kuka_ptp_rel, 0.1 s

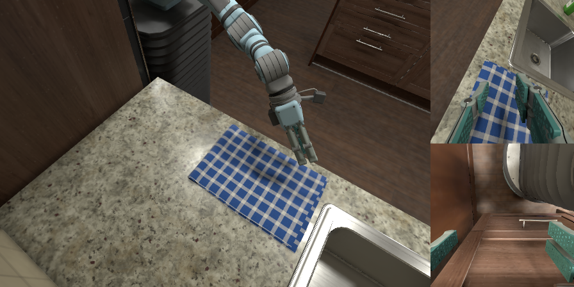R joints -16 13 125 13 -108 8, 222 -252 706, 0 0 -100, 0 100 0, 120. L joints 45 66 50 17 -73 -103, 353 798 1008, 18 69 -70, 85 26 47, 40. Torso joints 301. Camera 747 768 1527, -46 -28 -85, -57 82 3

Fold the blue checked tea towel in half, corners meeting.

L: PTP_REL {A1 -0.02, A2 -0.27, A3 -1.10, A4 -0.73, A5 1.80, A6 -3.56}
